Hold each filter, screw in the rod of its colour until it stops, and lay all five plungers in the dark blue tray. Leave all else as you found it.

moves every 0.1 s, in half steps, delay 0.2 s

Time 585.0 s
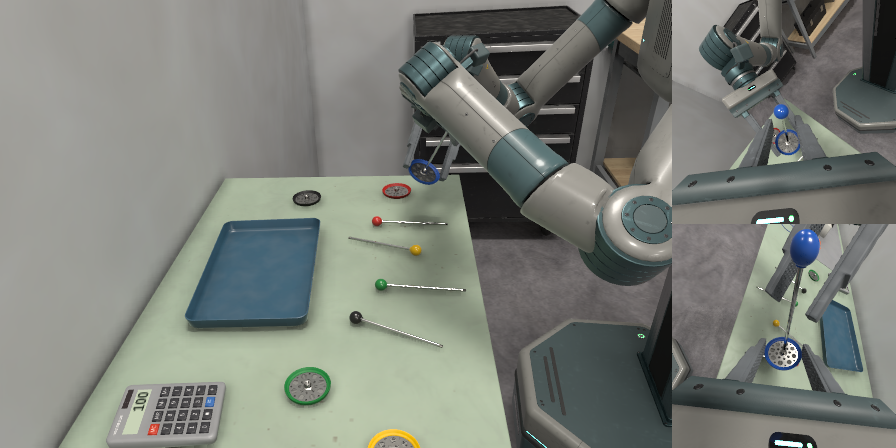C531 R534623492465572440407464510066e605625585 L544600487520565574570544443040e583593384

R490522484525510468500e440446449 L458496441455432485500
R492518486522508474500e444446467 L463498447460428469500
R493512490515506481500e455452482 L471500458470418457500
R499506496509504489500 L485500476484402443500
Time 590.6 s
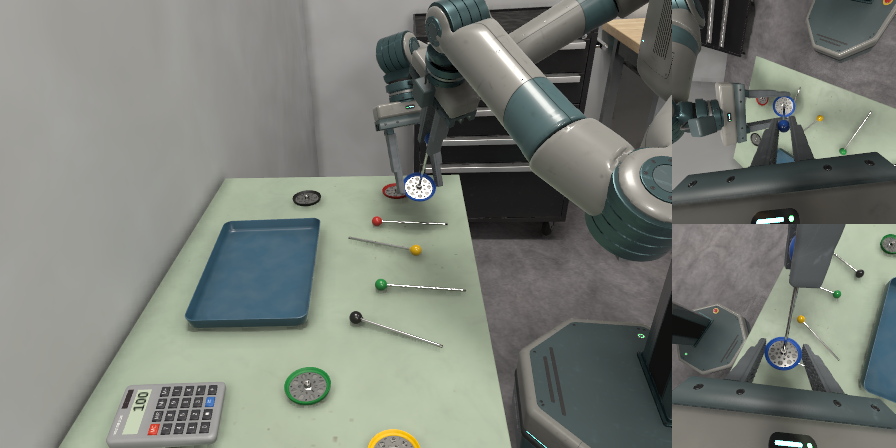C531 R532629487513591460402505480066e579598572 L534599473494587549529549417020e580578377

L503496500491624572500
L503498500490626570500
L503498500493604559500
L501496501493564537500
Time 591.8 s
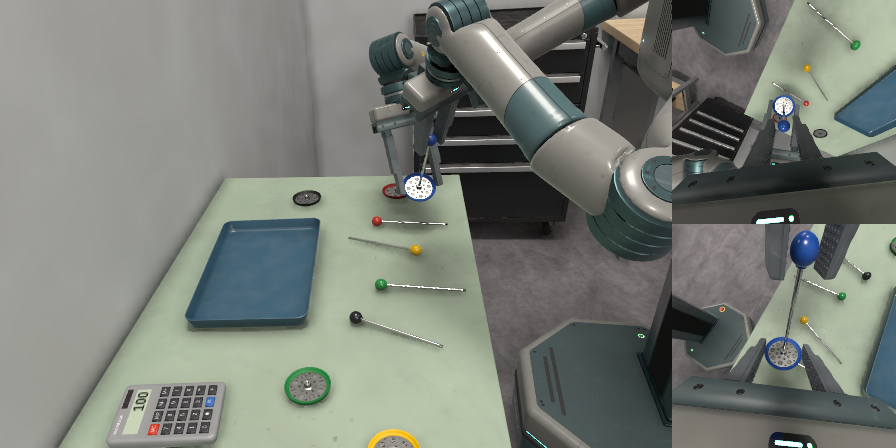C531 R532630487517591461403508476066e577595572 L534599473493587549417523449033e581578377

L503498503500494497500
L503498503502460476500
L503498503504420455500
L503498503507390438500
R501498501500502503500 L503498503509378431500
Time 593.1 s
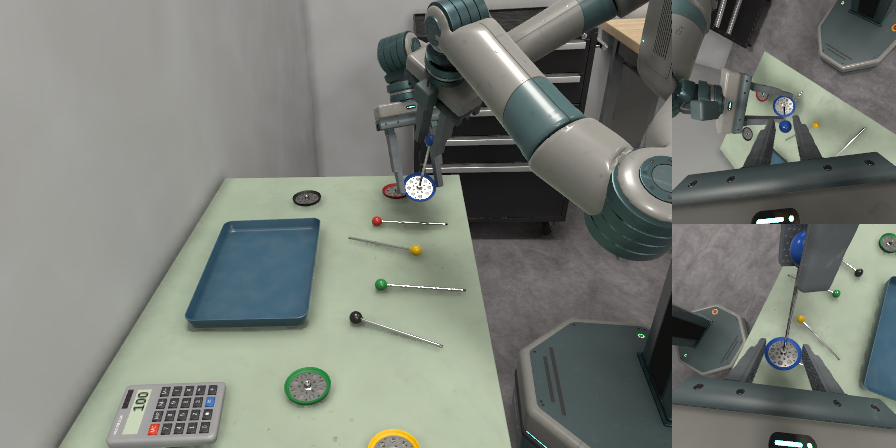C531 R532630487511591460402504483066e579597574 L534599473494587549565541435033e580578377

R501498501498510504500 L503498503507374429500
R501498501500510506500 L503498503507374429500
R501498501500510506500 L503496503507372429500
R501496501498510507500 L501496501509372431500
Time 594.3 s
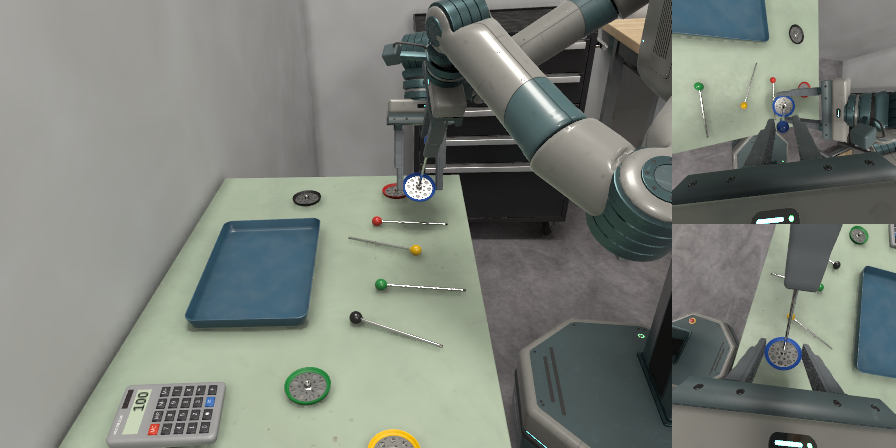C531 R531630487494591458400494500066e582602578 L534599473494587549489450586033e580578377

R501496501498510504500 L501498501507374429500
R501498501500508503500 L503498503507372429500
L504498502509372428500
L504498502509380434500
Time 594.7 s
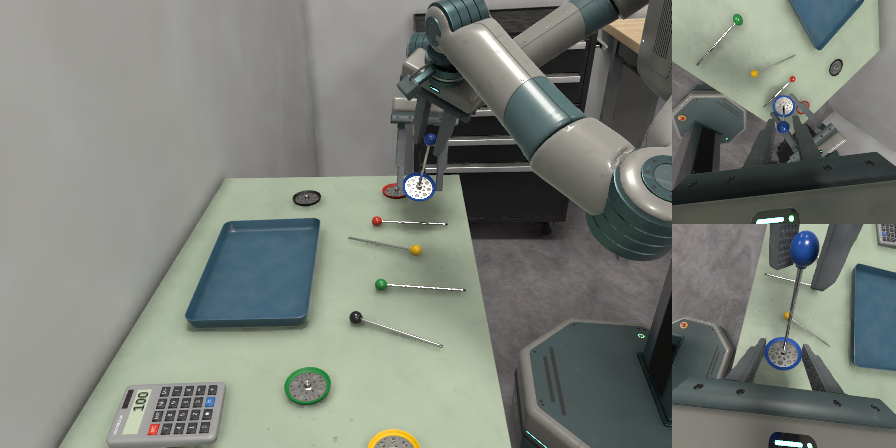C531 R531629487488590458401490506066e584604579 L533599473494587549418467548033e580578377

R504498502 L503498500507414452500
hold
hold
hold
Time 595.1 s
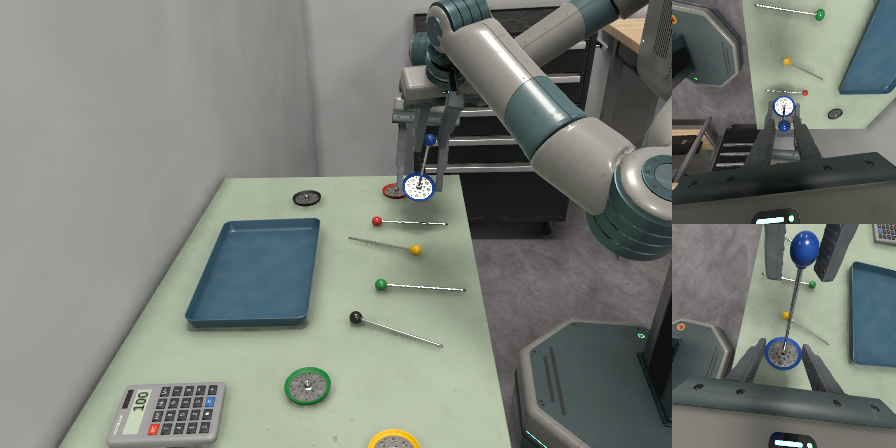C531 R531629487487590459401489509066e584604579 L534599473493587549402503482033e581578377

hold
L503496503500500500467
hold
hold
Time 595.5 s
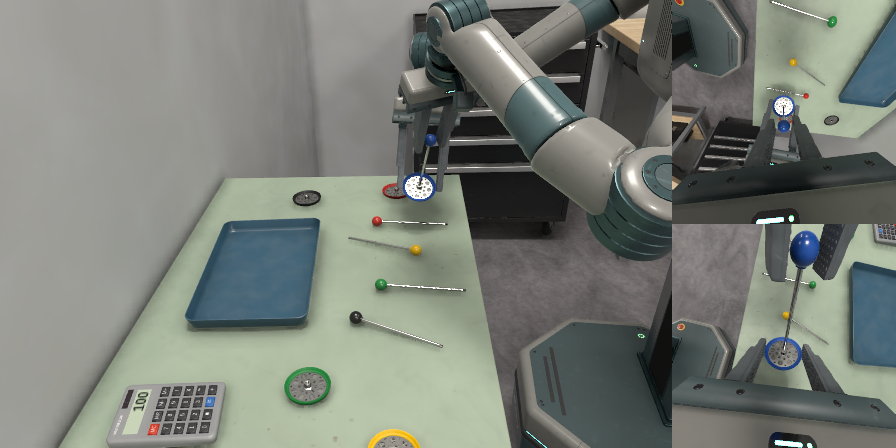C531 R531629487487590459401490508066e584604579 L534599473493587549403506475032e581578377

hold
L503498503498506504500
R501498501500498500500 L504498502497542523500
L504498502495580547500
R503498503500494497500 L503498500493612562500
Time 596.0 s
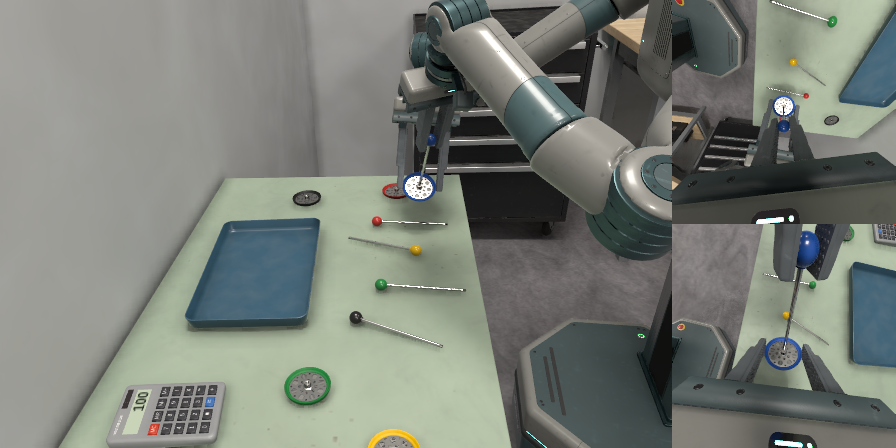C531 R531629487487590458401490508066e584604579 L534599473493587549403506476020e580578377

R504498502500492497500 L503498500491622569500
R504498502502490496500 L501498501490626570500
R503498500502490496500 L501498501490626570500
R503498503502490496500 L501496501490626570500
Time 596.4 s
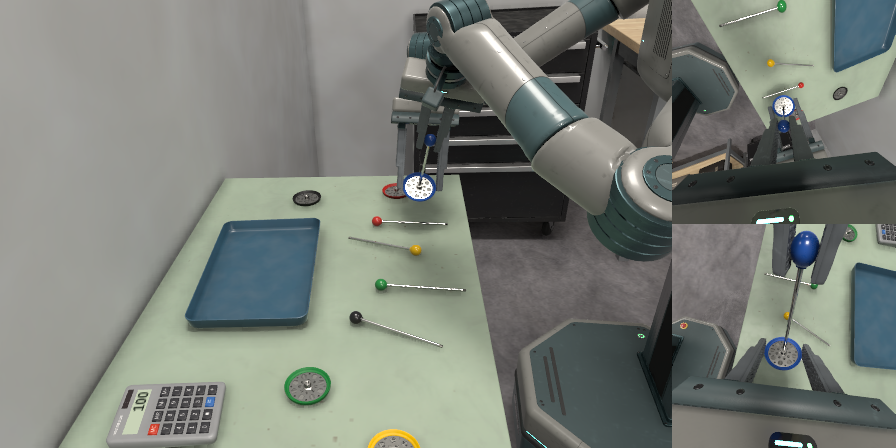C531 R531629487489590458401491506066e583604579 L534599473493587549407476529020e581578377

R504496502500490497500 L503496503491626572500
R504496502500490497500 L504496502491628572500
R504498502500490497500 L504496502491628572500
R504498502502490496500 L503496500490626570500
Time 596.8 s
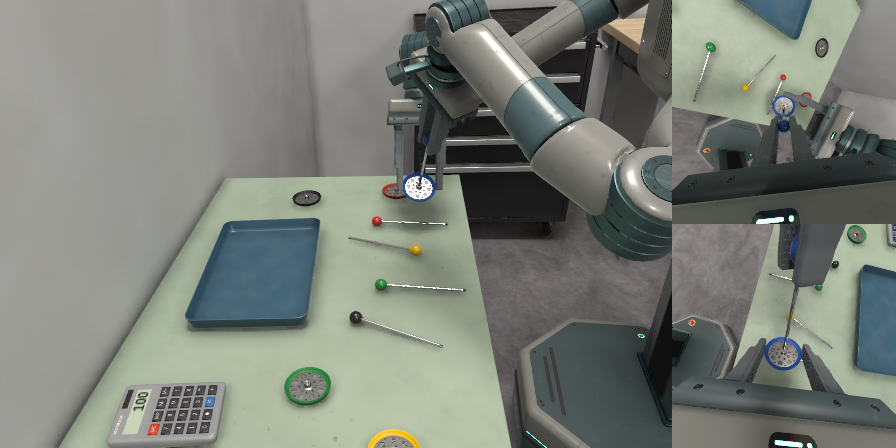C531 R531630487495591458400495501066e582602578 L534599473494587549466452581020e581578377

R503498503503490497500 L501498501490626570500
R503498503503490497500 L501498501491626572500
R503498503502490496500 L501498501491628572500
R504498502502490496500 L501498501491626572500
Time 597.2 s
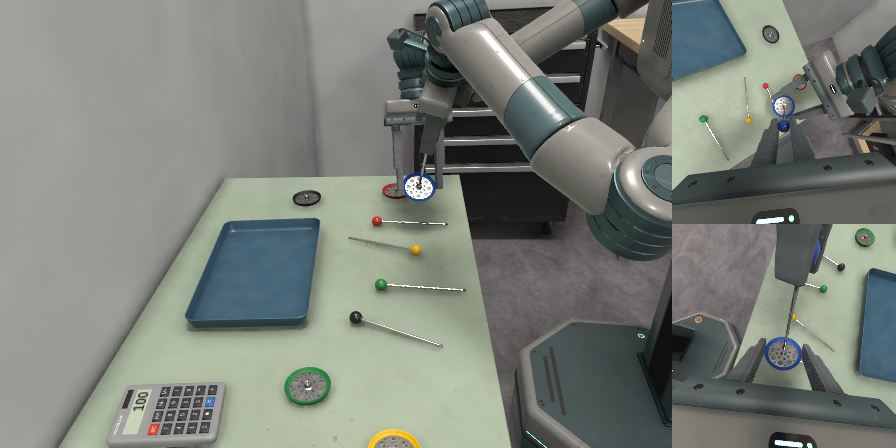C531 R532629487500591458400497495066e581600577 L534599473494587549548459578020e580578377

R504498502502490496500 L501496501491626572500
R504498502502490496500 L501496501491626572500
R504498502502490496500 L503496503490626573500
R504498502502490496500 L504496502490626573500
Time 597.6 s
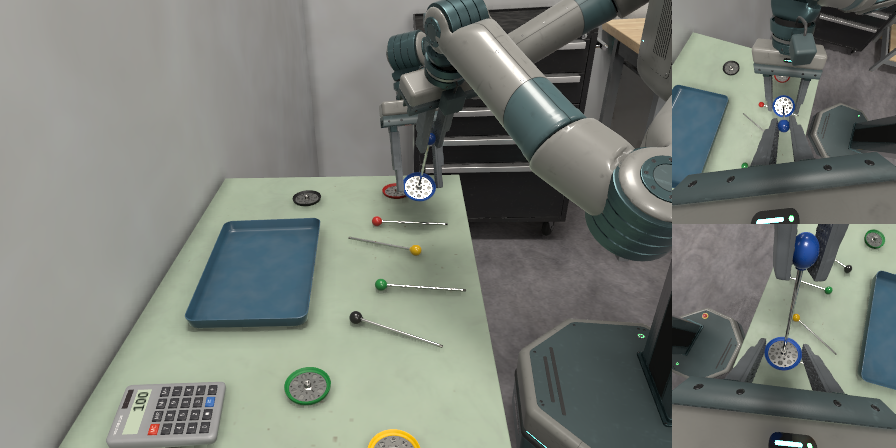C531 R532629487505591459401500490066e580599576 L534600473494587549597494522020e580578377

R504498502502490496500 L504498502491626572500
R504498502500492494500 L501498501491626572500
R504498502500492494500 L501498501491626572500
R501498501500492494500 L501496501491626572500
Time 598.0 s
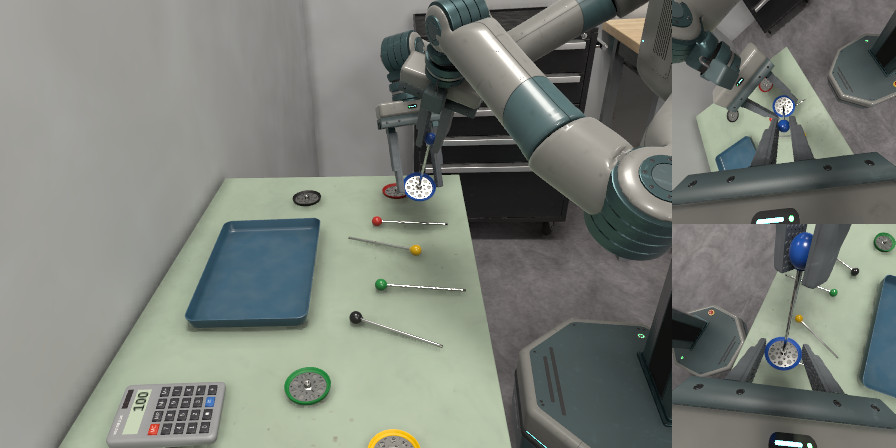C531 R532629487509591460401503484066e579597575 L534599473494587549581533451020e580578377

R501498501500492494500 L501496501491626572500
R503498503499492496500 L504496502491628572500
R504498502499494496500 L504498502491628572500
R503498503 L504496502491628572500
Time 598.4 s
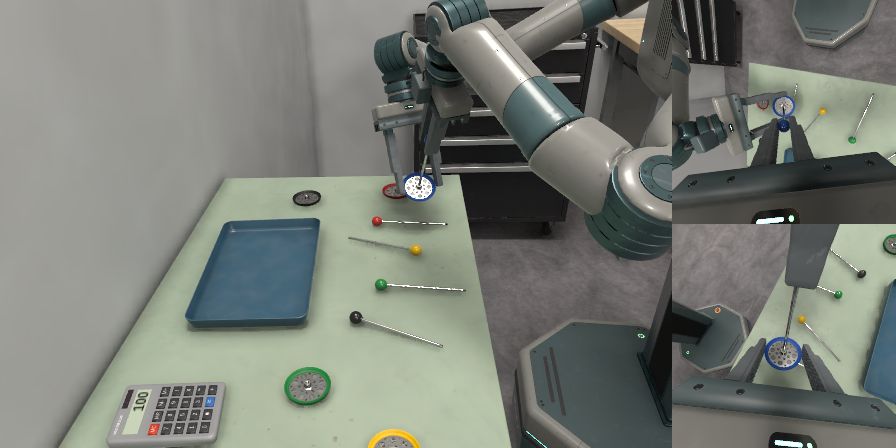C531 R532629487514591461403506479066e577595573 L533599473494587549510549413020e580578377

L504496502491620566500
L504496502493586548500
hold
hold
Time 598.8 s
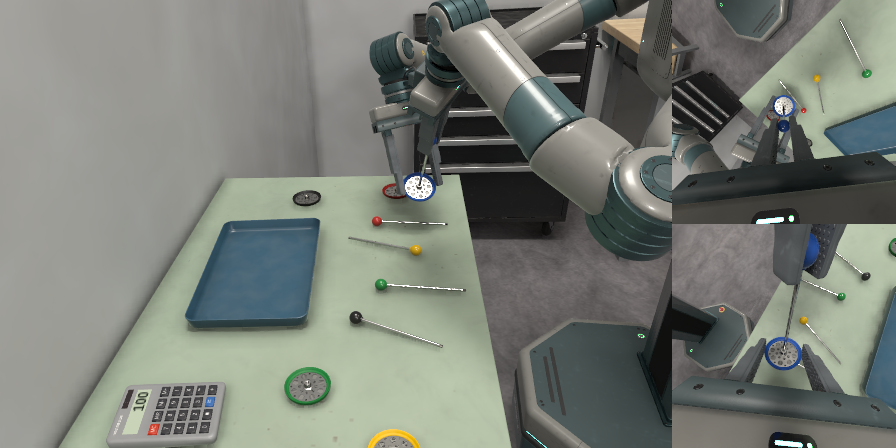C531 R532629487517590461403508476066e577594572 L534599473493587549432532434020e580578377

hold
hold
L503498500500500500513
hold
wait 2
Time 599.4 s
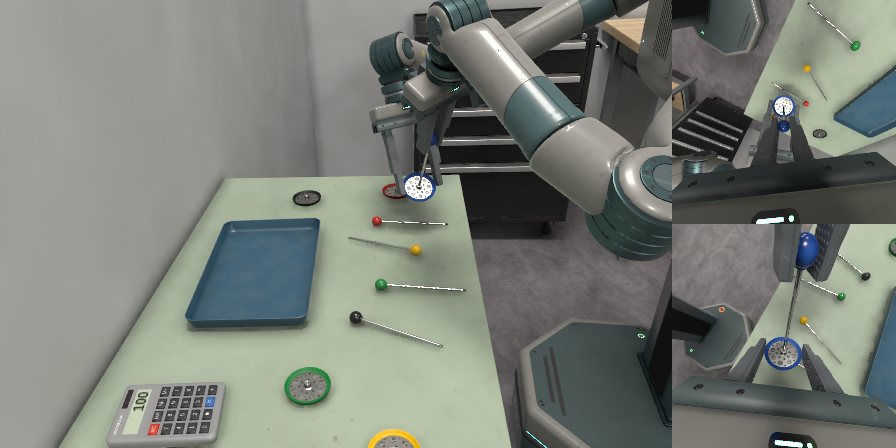C531 R532629487517591461403508476066e577594572 L534600473493587549417522449020e580578377

hold
hold
L503496503502494496500
L503496503503460477500
L503498503507420455500
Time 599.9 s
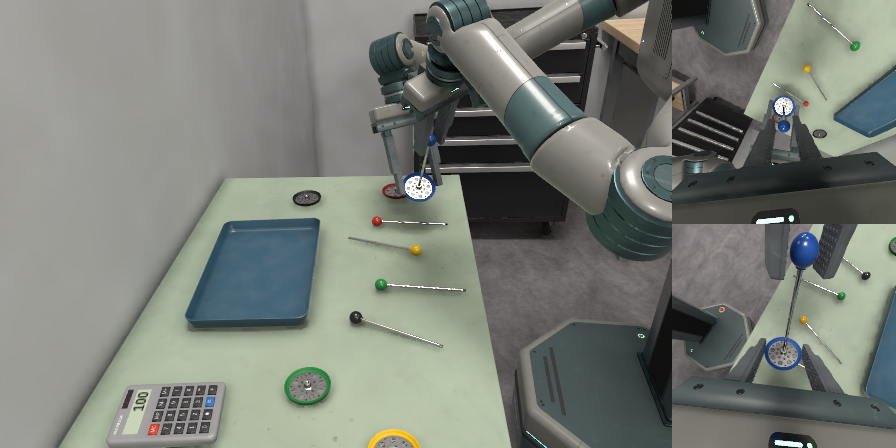C531 R532630487517590461403508476066e577594572 L534599473493587549417522449033e581578377

R503498500501502501500 L503498503507390438500
R503498500500504503500 L504498502509378431500
R501498501498506504500 L503498500509374428500
R503498503498508504500 L503498500509374428500e498506504
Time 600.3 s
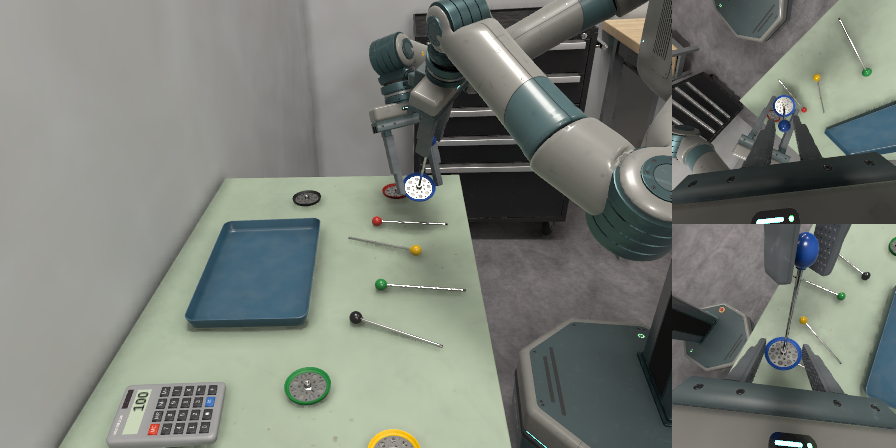C531 R532630487517591461403508476066e577594572 L534599473493587549447538425033e581578377

R503496503500510506500 L501498501509374428500
R501496501500510506500 L503498503509374428500
R501498501498510507500 L503498503507372429500
R501498501497510506500 L504498502507372429500
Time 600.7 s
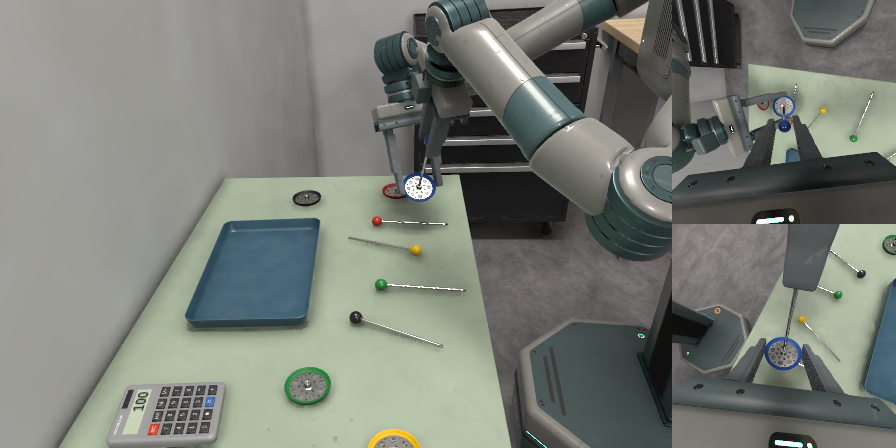C531 R532630487513591460402505480066e578595574 L534599473494587549527549417033e580578377

R501498501498510504500 L503496503509374431500
R501496501498510504500 L503496503510374430500
R501498501500510506500 L501498501510374430500
R503498500498510507500 L503498500509374428500
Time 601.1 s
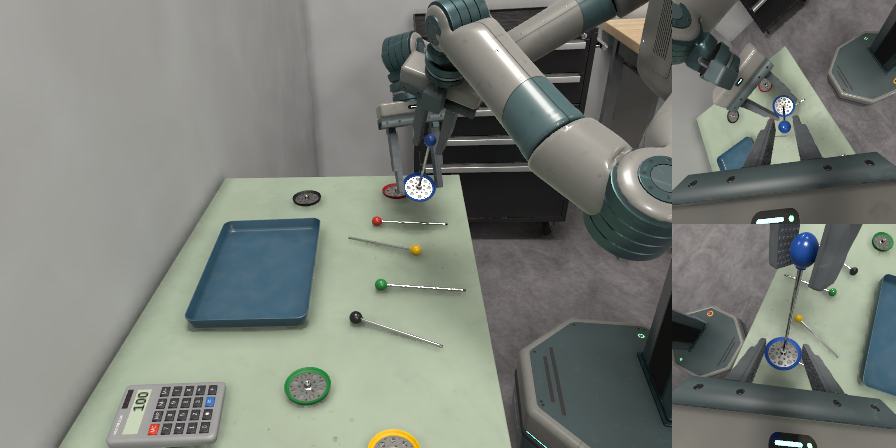C531 R532630487507591459401502486066e579597576 L534599473494587548590525465033e580578377

R503498500498510507500 L503498500509374428500
R501498501500510506500 L503498503509374428500
R503498503500510506500 L503498503509372431500
R501498501500510506500 L503498503509372431500
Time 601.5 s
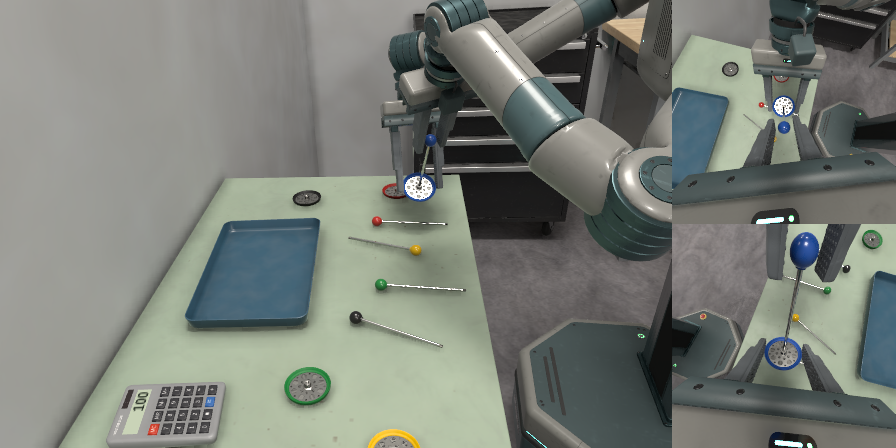C531 R532629487502591458400498492066e580599577 L534599473494587549592485537033e580578377

R501498501498510507500e508514500 L503498500507374429500
R501496501498510507500 L503498500509374428500
R501496501500510506500 L501498501509374428500
R501496501498510504500 L503498503510372430500
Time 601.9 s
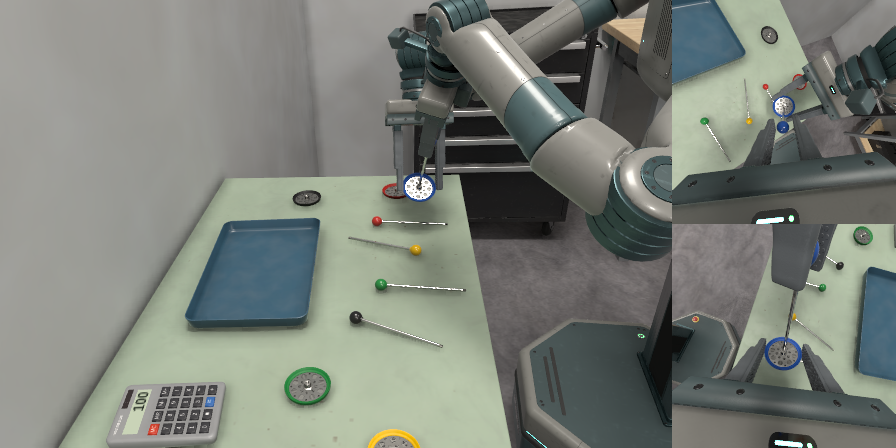C531 R531630487496591458400495498066e581601578 L534599473494587549531455584033e581578377

R501498501498510504500 L503496503509374431500
R501498501497508506500 L504496502507374429500
R501498501500508506500 L503496503509374428500
R503498503500506506500 L503498503509374428500
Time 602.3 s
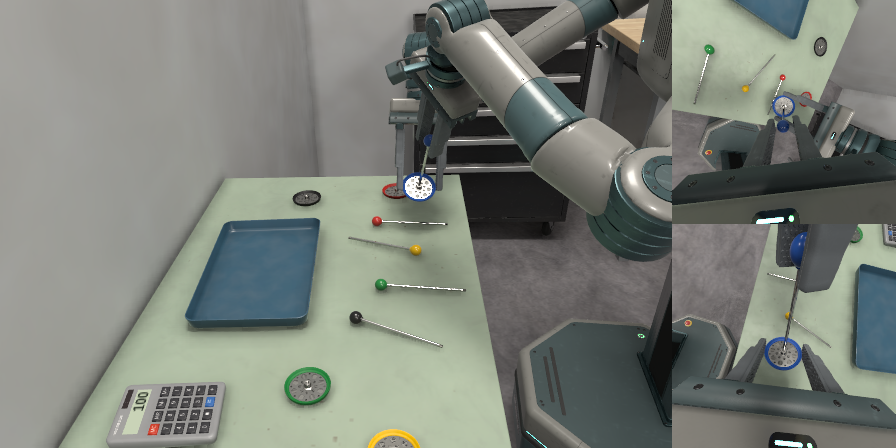C531 R531630487491590458400492504066e583603579 L534599473493587549449455573033e581578377

L501498501509374428500
L503498500509380434500e498508507
L503498500507414452500
L503498503503454475500
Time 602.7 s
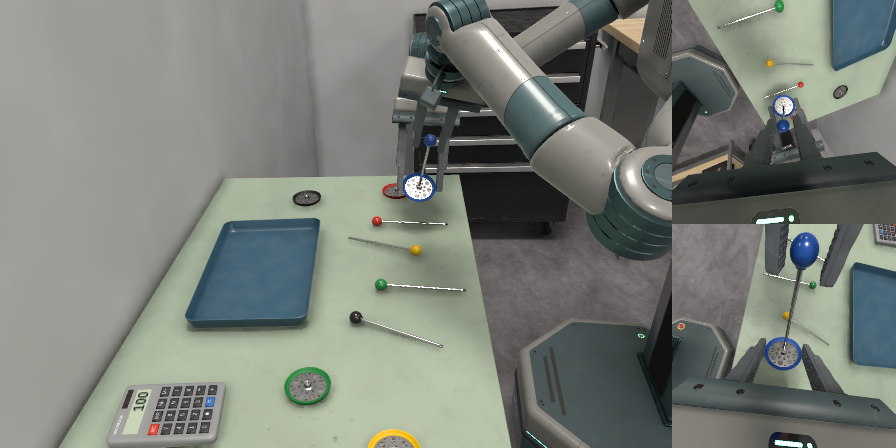C531 R531630487487590458401489508066e584604579 L534599473494587549402485513033e580578377

hold
hold
hold
hold
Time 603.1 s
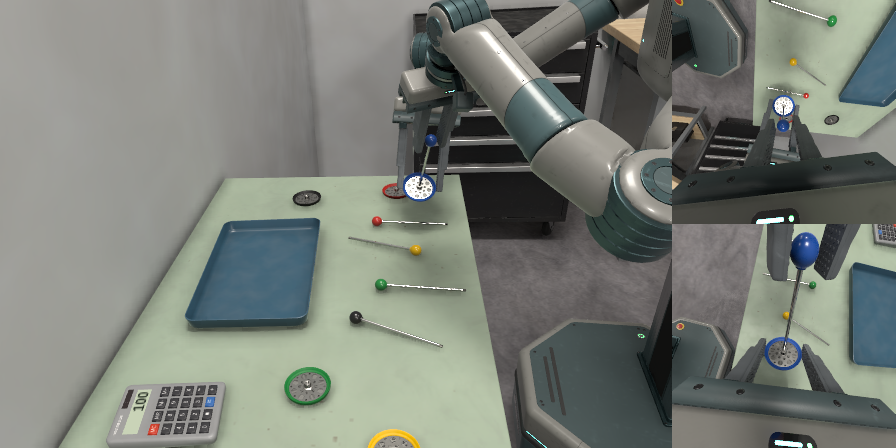C531 R531630487487590458401489508066e584604579 L534599473493587549403506476033e581579377

L504498502500500500467
hold
hold
hold
L501498501498522513500
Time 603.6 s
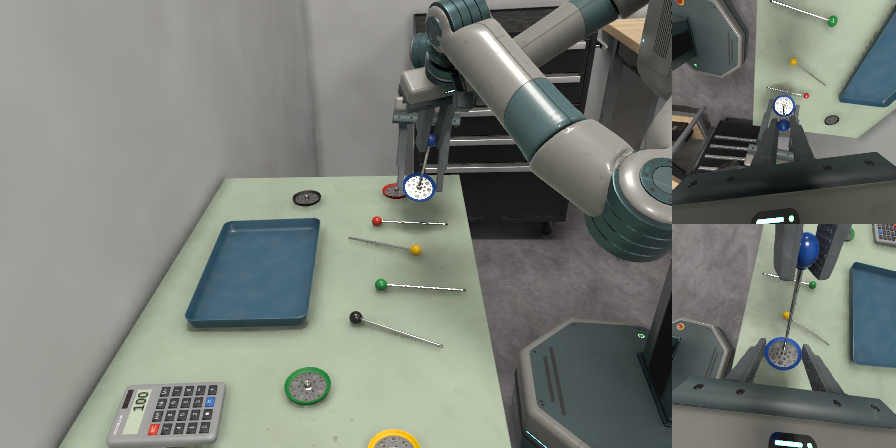C531 R531630487487590458401489508066e584604579 L534599473494587549403507475020e581579377

R501496501499498499500 L501498501495562535500
R501496501500496497500 L501498501492598555500
R503496500500492497500 L503498500490618568500
R504496502502492496500 L504498502490624570500
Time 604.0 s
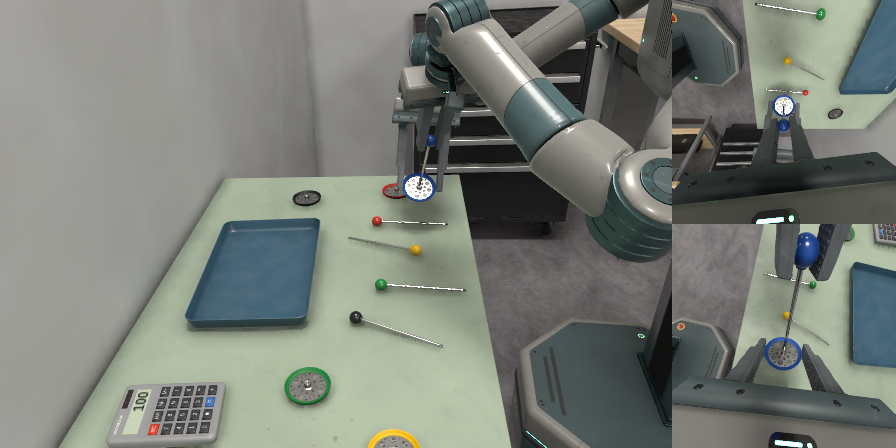C531 R531630487487590458401490508066e584604579 L534599473494587549400496495020e581579377

R504496502502490496500 L504498502491626572500
R504496502502490496500 L503498503491626572500
R504498502500490497500 L501498501491626572500
R503498500500490497500 L501498501490626570500
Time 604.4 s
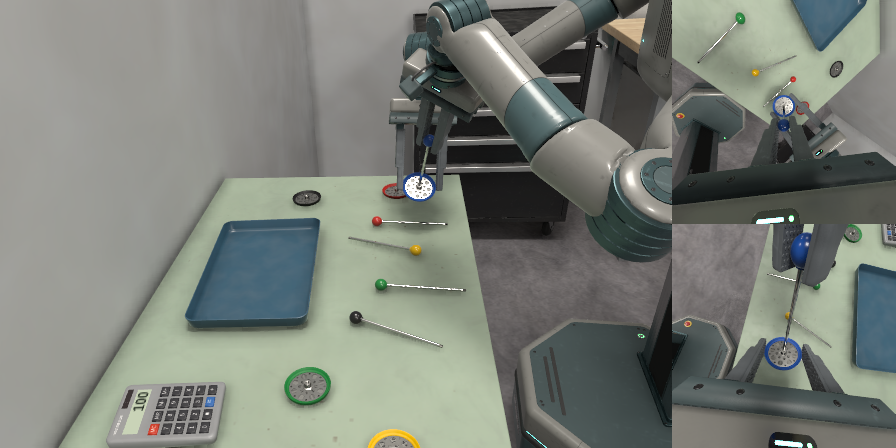C531 R531629487492590458400493503066e583602579 L534599473493587549431461560020e581579377

R503498500500490497500 L501498501490626570500
R504498502502488496500 L503496503490626570500
R504498502502488496500 L503498503491628572500
R504498502503490497500 L503498503491628572500
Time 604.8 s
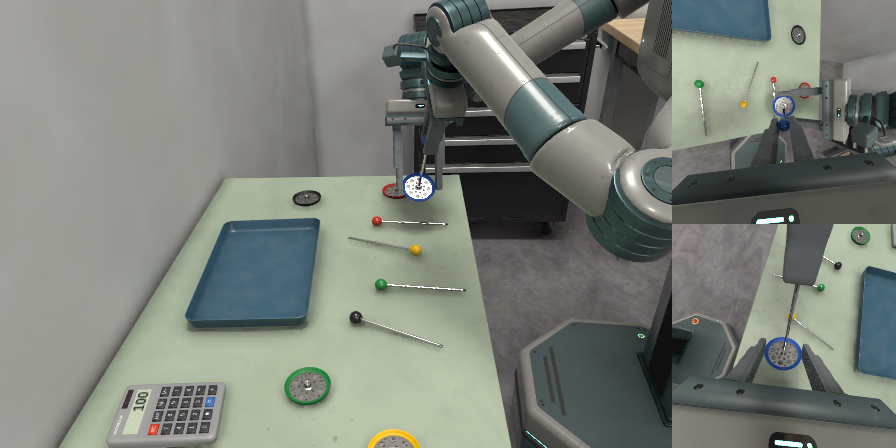C531 R531630487497591458400496498066e582601578 L534599473494587549507451587020e581579377

R504498502501490499500 L501498501491628572500
R504498502501490499500 L503496503491626572500
R504498502500490497500 L503496503491626572500
R504498502502490496500 L503496503491626572500
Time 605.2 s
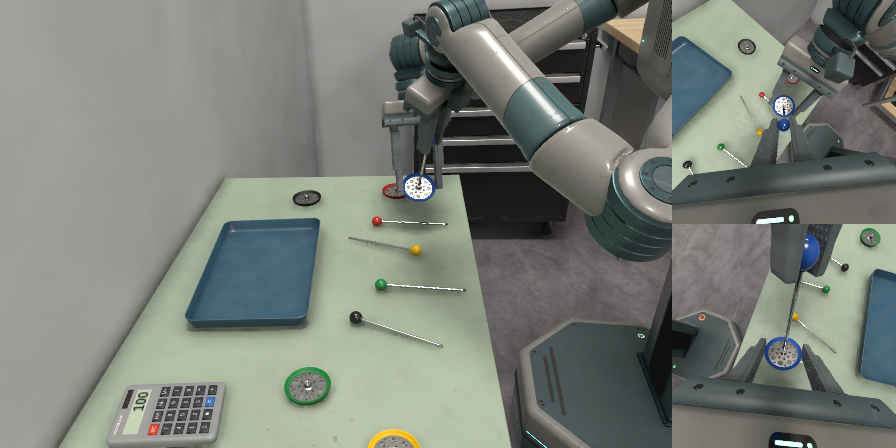C531 R531630487502591458400499492066e580599577 L534599473494587549580475555020e580578377

R504498502502490496500 L501498501491626569500
R504498502502490496500 L501498501490626570500
R501498501500490494500 L501498501491626572500
R503498503500490494500 L503498503491628572500
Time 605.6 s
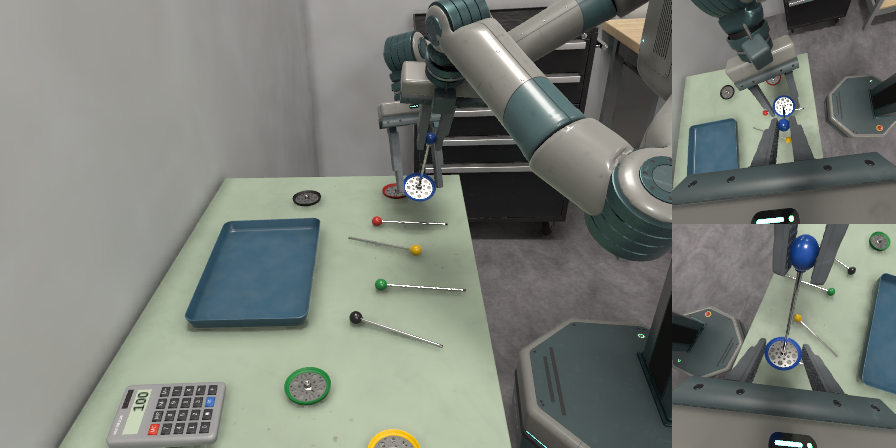C531 R532630487507591459401501486066e579598576 L534599473494587549598515485020e580578377

R504496502500492494500 L504496502491628572500
R504496502500494494500 L504496502491626572500
R503498503500494494500 L504498502491626572500
R503498503500494494500 L503498503491626572500
